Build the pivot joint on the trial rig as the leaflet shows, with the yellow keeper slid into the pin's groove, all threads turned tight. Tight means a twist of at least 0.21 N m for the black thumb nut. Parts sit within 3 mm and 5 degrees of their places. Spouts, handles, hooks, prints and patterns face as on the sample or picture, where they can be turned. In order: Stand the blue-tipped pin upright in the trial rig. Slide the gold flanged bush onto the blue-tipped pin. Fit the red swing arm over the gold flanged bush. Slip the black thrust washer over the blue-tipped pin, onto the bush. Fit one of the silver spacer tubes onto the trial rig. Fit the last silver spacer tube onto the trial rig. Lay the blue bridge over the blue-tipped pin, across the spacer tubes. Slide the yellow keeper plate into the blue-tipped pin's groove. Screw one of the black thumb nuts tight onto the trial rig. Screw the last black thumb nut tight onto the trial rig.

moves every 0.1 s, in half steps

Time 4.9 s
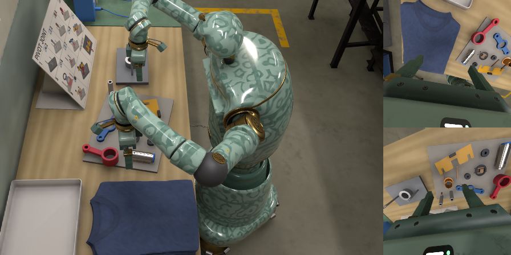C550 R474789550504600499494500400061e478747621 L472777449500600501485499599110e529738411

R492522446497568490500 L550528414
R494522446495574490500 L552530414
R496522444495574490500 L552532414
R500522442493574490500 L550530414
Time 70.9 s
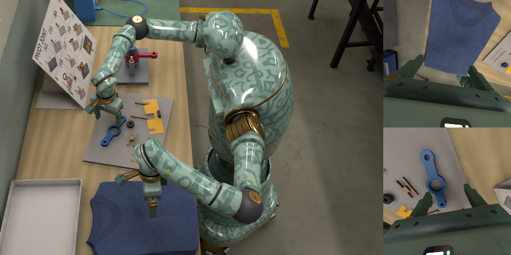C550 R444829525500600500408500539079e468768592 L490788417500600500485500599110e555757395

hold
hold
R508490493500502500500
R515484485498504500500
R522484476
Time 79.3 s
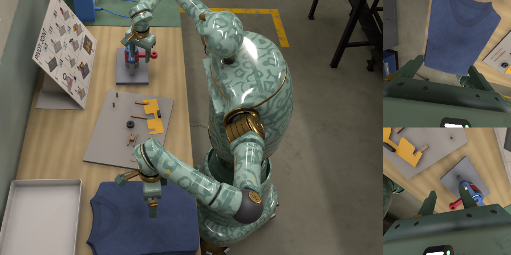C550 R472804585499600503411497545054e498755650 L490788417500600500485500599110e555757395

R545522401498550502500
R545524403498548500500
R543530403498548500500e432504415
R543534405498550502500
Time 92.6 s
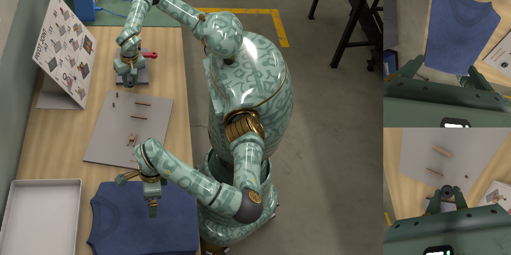C550 R463810561500600499416500446030e480754629 L490788417500600500485500599110e555757395

R497452602502426500500
R495456603504428500500
R495460605504428500500
R495466601502432500500
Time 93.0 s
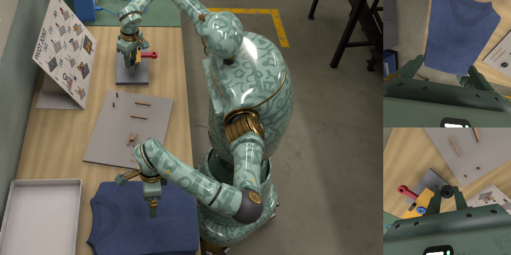C550 R462802582500600499455499411030e494750645 L490788417500600500485500599110e555757395

R497472594502438498500
R497486576504450498500
R498500554504462500500
R498514530502478500500
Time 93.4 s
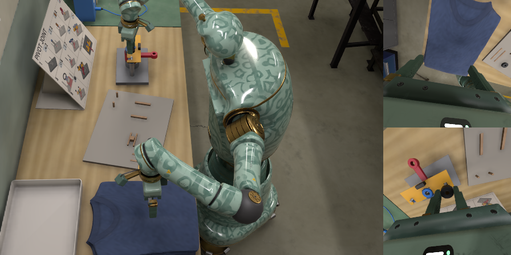C550 R462800596500600500487500401030e503752653 L490788417500600500485500599110e555757395

R499522512500490500500
R500518502
hold
hold
hold
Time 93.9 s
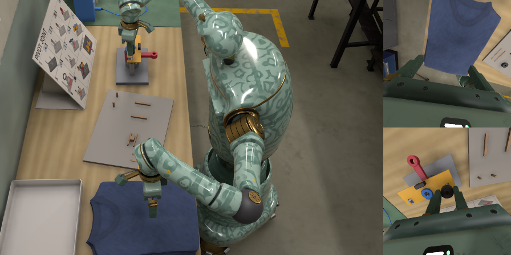C550 R461803597501600499489499401030e504754654 L490788417500600500485500599110e554757395

hold
R500500500
R502504500
R502508500
R500510500502500502500
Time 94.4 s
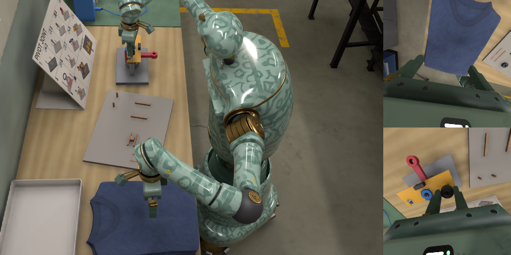C550 R461804597501600499489500401030e504754654 L490788417500600500485500599110e554757395

R500510500
R502508500
R502508500
R500508500
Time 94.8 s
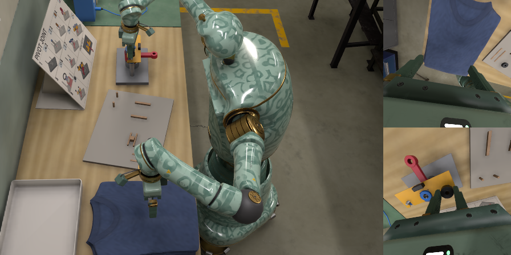C550 R462806597500600500489500401030e504755654 L490788417500600500485500599110e554757395

R500510500
R500510500
R502508500
R502496500
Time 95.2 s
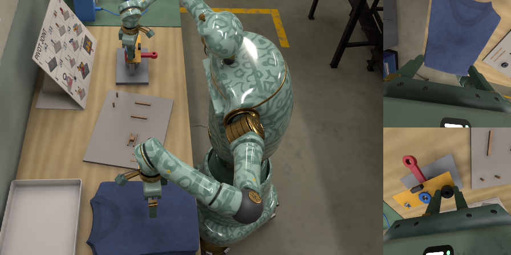C550 R462808597500600500489500401030e503756654 L490788417500600500485500599110e554757395

R500492500
hold
hold
hold
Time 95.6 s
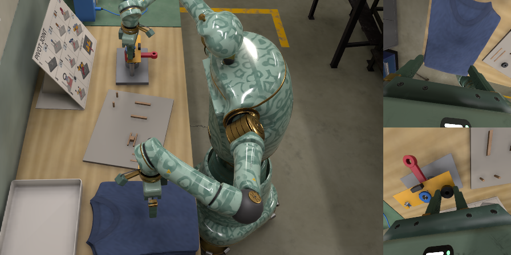C550 R461808597500600500489500401030e503755655 L490788417500600500485500599110e555757395

hold
R500500500500510500500
R500502500498548500500
R500502498498588502500
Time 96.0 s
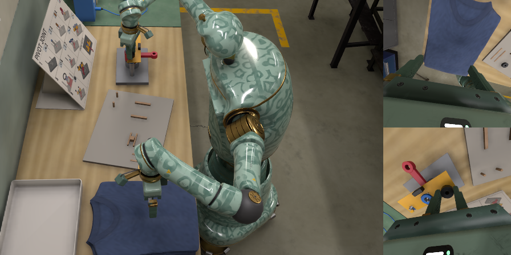C550 R461808597500600500466500406030e503756654 L490788417500600500485500599110e554757395

R500504498498608502500
R502502498498612502500
R502502498498612502500
R502500498498612502500
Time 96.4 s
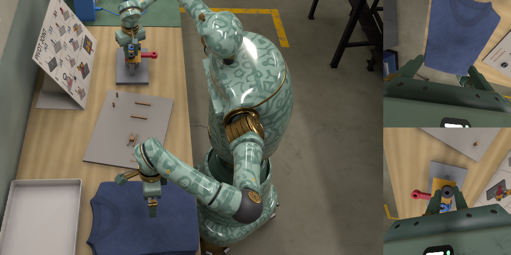C550 R461808597501600501409501459030e502758655 L490788418500600500485500599110e554757395

R502500500498612504500
R502502500498612504500
R502502502498610504500
R500500502498612504500
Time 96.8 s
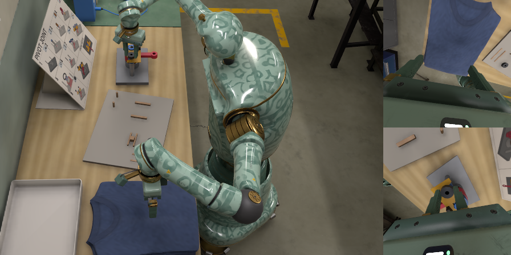C550 R461808597502600500407502537030e502760655 L490788417500600500485500599110e555757395

R500500500500612506500
R500502500500612506500
R500502498500612504500
R502502498502612504500
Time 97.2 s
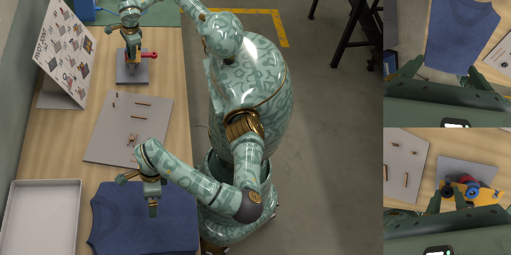C550 R461808597501600499463501593030e502763655 L490788417500600500485500599110e554757395

R502502498502612504500
R502502498502612502500
R502502498502610502500
R502502498502610502500
